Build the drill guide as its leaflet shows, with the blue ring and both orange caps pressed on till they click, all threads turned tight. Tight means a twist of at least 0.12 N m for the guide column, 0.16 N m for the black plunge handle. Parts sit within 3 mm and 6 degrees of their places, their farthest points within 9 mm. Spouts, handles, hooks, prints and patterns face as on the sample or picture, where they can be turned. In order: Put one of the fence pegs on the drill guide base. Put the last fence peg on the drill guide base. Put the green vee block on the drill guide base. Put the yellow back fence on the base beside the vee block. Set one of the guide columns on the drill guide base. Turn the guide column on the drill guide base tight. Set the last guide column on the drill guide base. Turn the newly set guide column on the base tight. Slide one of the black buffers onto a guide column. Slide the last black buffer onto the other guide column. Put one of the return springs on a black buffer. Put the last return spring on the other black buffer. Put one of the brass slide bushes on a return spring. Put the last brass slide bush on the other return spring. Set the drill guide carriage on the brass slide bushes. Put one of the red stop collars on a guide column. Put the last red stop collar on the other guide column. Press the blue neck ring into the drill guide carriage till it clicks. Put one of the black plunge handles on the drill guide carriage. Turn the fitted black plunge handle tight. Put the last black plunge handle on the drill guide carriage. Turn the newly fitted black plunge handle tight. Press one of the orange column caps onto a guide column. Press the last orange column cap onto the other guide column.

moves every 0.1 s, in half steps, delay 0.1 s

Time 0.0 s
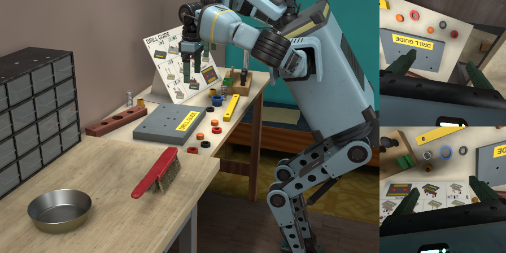C524 R525644769500600500470500405110e567601832 L505635656500600500471500404110e563597609

hold
R500496500e498504501 L500496500
R500484500e491510499 L500484500e505478502
R502470499e490508497 L502470499e510458503
R502458499e492496495 L502456499501500502500e512446504
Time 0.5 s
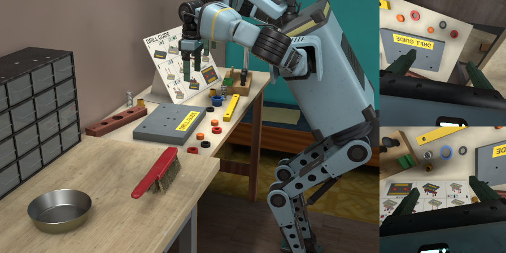C524 R525641769500600500470500405110e565602832 L506631656500600500471500404110e564592609

R500448500501500502500e495488491 L500448500e511440507
R500448500e497482491 L500448500e509442507
R500454500e499478492 L500454500e507448506
R500460500e500476494 L500460500e506452504
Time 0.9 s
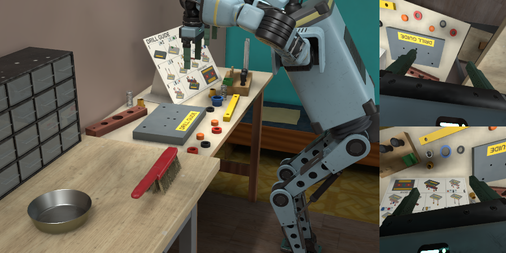C524 R525631769499600500470500405110e565600831 L506621656500600500471500404110e566582610

R500458500e502474493 L500460500e506452504
R500460500e502472493 L500460500e507452502
R500460500e502472493 L500460500e507450502
R500458500e504470492 L500458500e508446504
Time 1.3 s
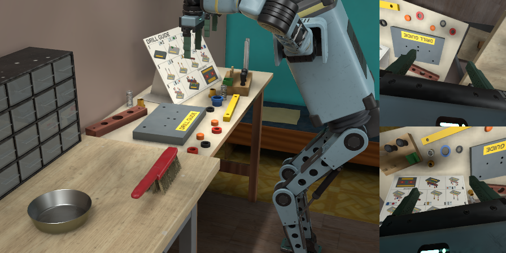C524 R525622769499600501470500405110e565594829 L506612656500600501471500404110e567572611

R500460500e505472492 L500460500e508446504
R500460500e505472490 L500460500e508446504
R500464500e507476489 L498464501e507444506
R500476500e507484489 L498476501e504448505
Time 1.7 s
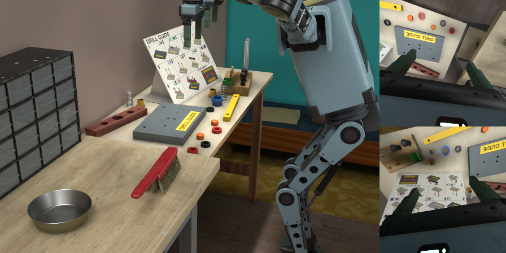C524 R525612769499600500470500405110e566587827 L506602655500600500471500404110e569557613

R498494501499500498500e503502490 Le501466504
R498504501e500510496 L498502501499500498500
Re497512497
hold
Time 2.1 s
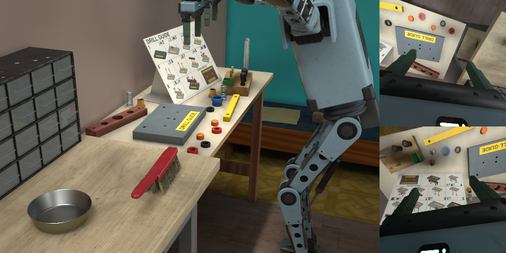C524 R525612769501600500470500405110e567587825 L505602656501600500471500404110e568552613

hold
R502496499500500500500
R500498500 B500501500
B500503500
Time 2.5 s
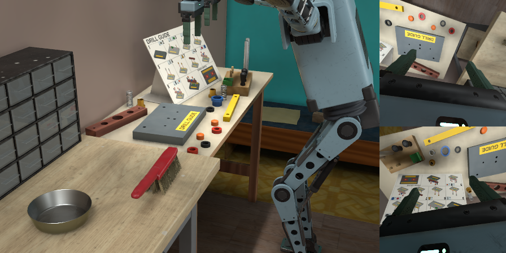C524 R525611769500600500470500405110e566588825 L505602656501600500471500404110e568552613

B501507499
B502512499
B502516499
B502519499
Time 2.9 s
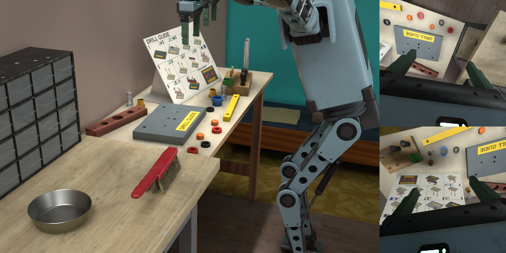C524 R524611766500600500470500405110e565588823 L504602653500600500471500404110e567552611

B503522498
B504525498
B504528497
B504531497
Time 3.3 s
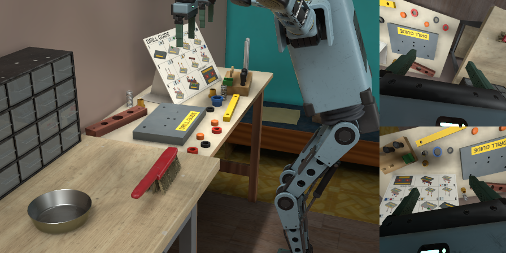C524 R519611757500600500469500405110e561588812 L498602643500600500470500405110e561552600

B504533497
B504535498
B505537497
B505538497
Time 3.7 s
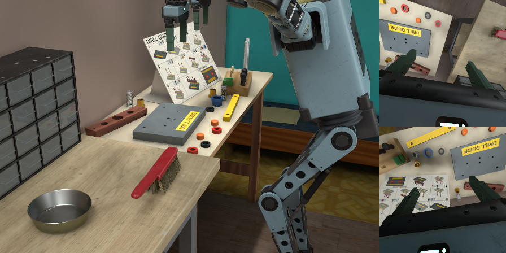C524 R514611745500600500469500405110e557588802 L492602632500600500469500405110e556552591

B505538497
B505539497
B505539496
B505538496
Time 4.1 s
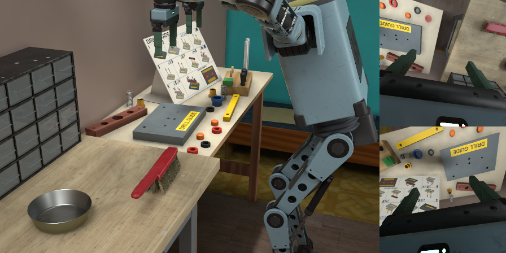C524 R506611730500600500467500405110e549588784 L483602617500600500468500405110e545552572

B505537497
B505536497
B505535497
B504533498
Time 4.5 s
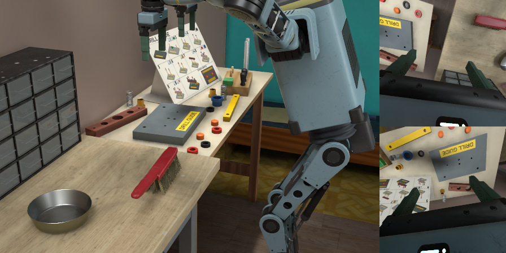C524 R500611718500600500467500406110e544588774 L476602605501600500467500406110e538552562

B504530498
B504527498
B503524498
B503521498
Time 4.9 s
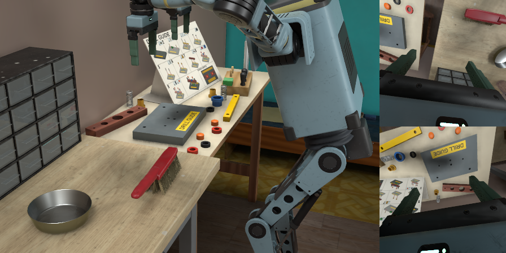C524 R494611707500600500466500406110e538588763 L469602594501600500467500406110e532552551

B502518498
B502515499
B501511499
B501507499
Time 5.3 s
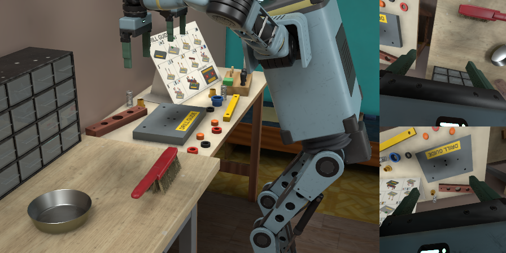C524 R491611701500600500466500406110e535588756 L466602588501600500466500406110e527552544

hold
hold
hold
R514504527e514488529
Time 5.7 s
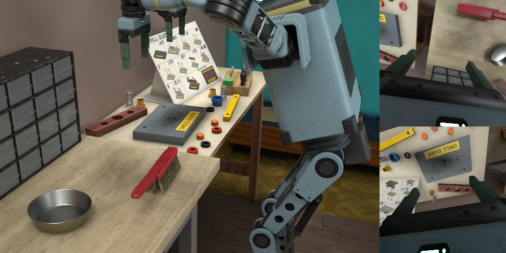C524 R490611700500600500466500406110e534588754 L465602588501600500466500406110e526552543

R525508553499500498500e535478561
R535520576498500496500e555472583
R539530588498500494500e565472585
R542538593498500494500e573474584
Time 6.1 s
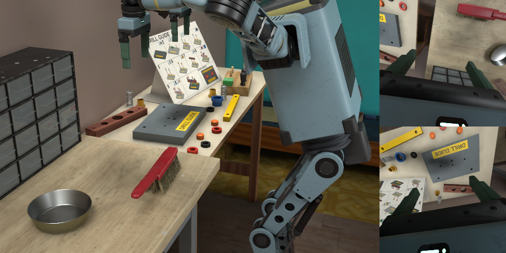C524 R496614712502600500466500406110e541584765 L465601588500600500466500406110e526552542

R544542592498502494500e574486577
R543540590498502494500e571508570
R542540589498500494489e564524559
R541544591498500494500
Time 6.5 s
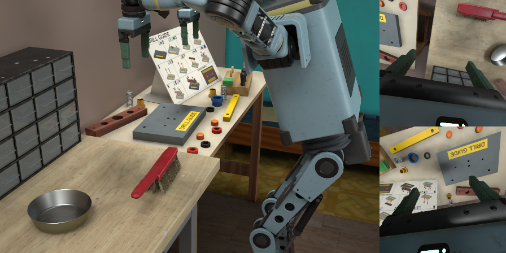C524 R506623732506600498465500406110e557581782 L465602588501600500466500406110e526552542

R540542589498500494471
R542544589
R542544589500500496474
R543544590499500494500
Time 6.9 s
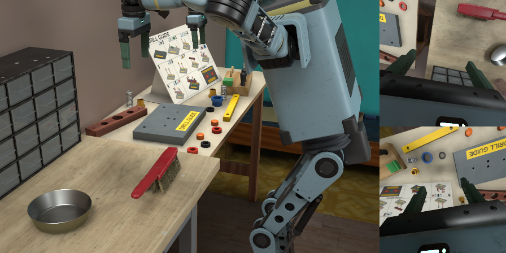C524 R515633751509600496465500406069e572588793 L465602588501600500466500406110e526552542

R540542589498500494482e568518527
R541544591498500494500e568514523
R541544591500500496489
R543544590500502496500
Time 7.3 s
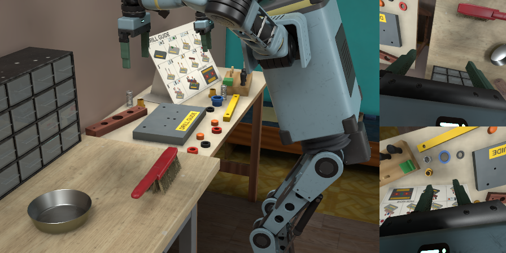C524 R524642771513599495465500406037e587593799 L465601588500600500466500406110e526552542

R542544589498502494500
R542544589498500494500
R542544589
R540542589500500496500
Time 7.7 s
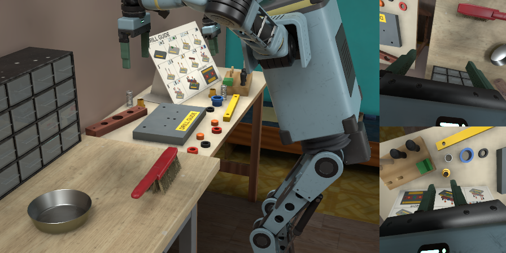C524 R533652790517598493465499406034e599597802 L465602588501600500466500406110e526552542

R540542589499500494500
R543544590
R543546590498500496500e522504501
R542546589498500496500e507504501
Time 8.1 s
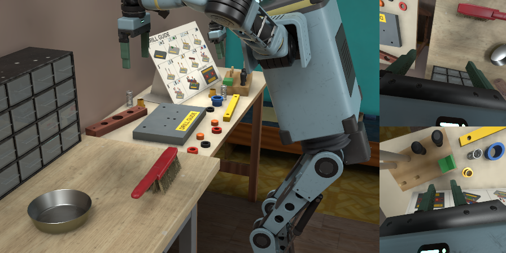C524 R542661810520598492465500406034e606600803 L465602588500600500466500406110e526552542

R539544586500502496500e500508500
R537540576500502496500
R530536559
R515520535
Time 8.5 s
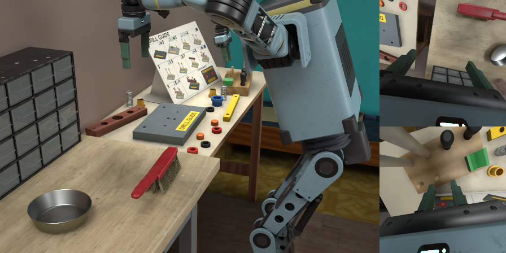C524 R551670827524597490464499407034e607601803 L465602588500600500466500406110e526552542

hold
hold
R499500498499500498500
hold
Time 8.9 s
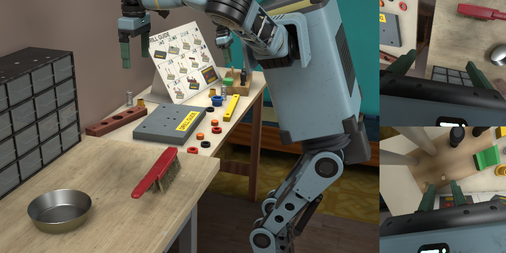C524 R552672830524597491464500407034e607602803 L465602588500600500466500406110e526552542

hold
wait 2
R499500498
hold
R499500498
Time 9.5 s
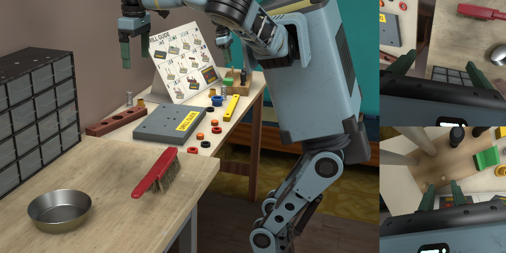C524 R552672829524597490464500407034e606602803 L465602588500600500466500406110e526552542

hold
hold
hold
R507518497
R515538494
